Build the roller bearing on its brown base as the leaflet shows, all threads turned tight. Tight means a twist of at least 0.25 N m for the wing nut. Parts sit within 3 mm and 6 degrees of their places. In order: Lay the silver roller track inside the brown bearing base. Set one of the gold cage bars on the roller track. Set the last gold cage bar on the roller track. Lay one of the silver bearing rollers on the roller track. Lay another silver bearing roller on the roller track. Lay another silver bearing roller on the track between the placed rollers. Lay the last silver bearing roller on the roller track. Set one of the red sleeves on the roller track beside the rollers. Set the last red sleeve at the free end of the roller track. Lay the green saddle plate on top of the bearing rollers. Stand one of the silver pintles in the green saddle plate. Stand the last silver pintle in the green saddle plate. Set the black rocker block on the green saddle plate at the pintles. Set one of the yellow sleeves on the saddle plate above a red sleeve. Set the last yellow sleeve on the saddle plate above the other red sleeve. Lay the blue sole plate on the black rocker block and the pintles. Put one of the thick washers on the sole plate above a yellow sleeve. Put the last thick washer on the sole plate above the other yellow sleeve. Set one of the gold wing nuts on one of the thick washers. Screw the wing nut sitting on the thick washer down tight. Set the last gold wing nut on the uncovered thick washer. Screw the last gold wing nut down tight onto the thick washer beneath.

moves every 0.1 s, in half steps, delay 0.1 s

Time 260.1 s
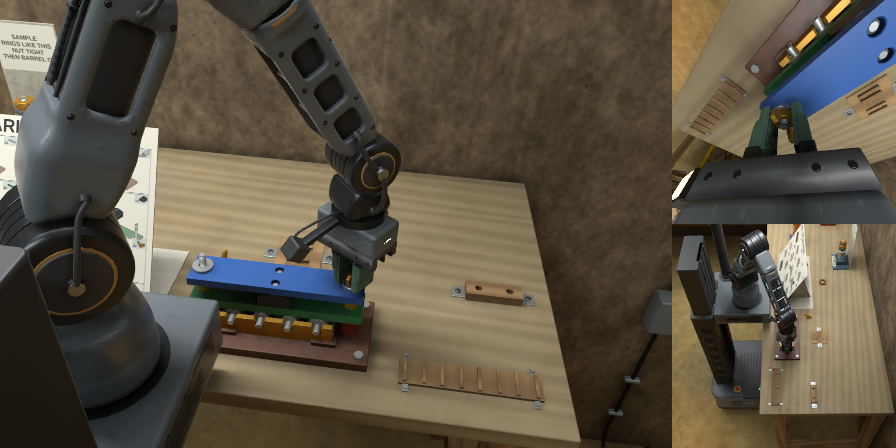C537 R508642401500600500423500564028e464524375

hold
hold
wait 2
R500480500
R497458503499500501500
R481448521495498506500
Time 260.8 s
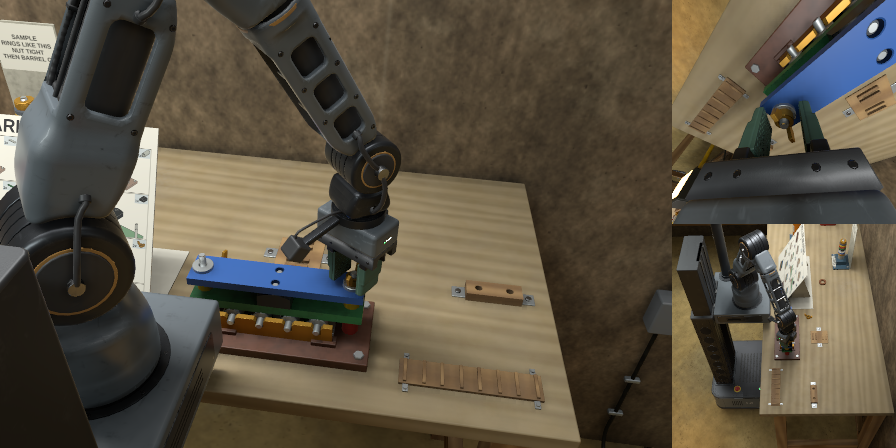C537 R508640401500600500423500564036e463524375

R461450543489496509510
R447458560484496512500
R438468568481496515500
R434478572479496516500
R434484575479494516500
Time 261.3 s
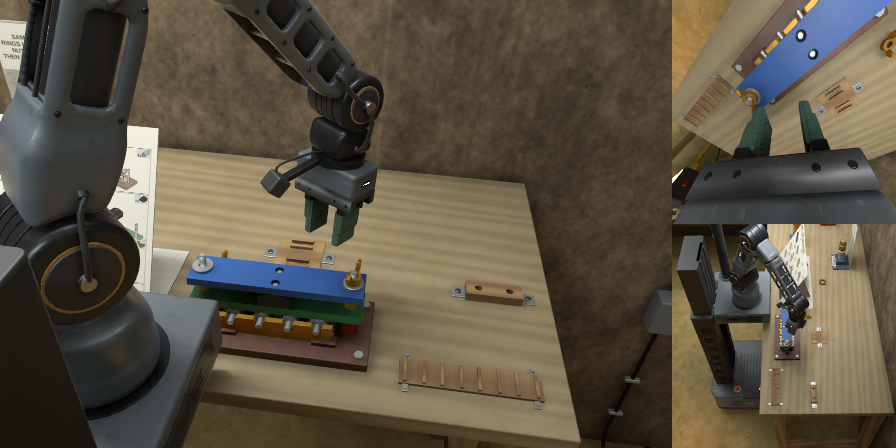C537 R495628415490599487421500561042e455522379

R434488575479494516500
R434494575478496518500
R434504575479496516500
R434514575479496516500
R435530571479496516500
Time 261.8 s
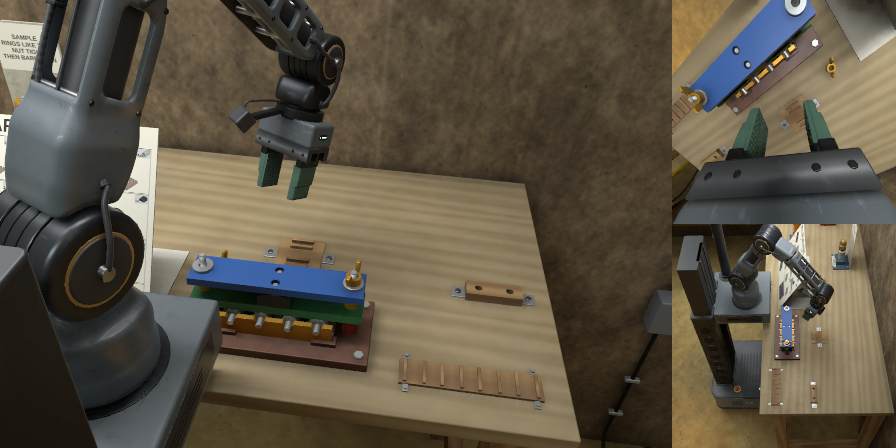C537 R479625433478592468418501558046e455527392

R439546566481496515500
R447560560485496513500
R451568556486496512500
R457576550486496512500
R461578546486498509500
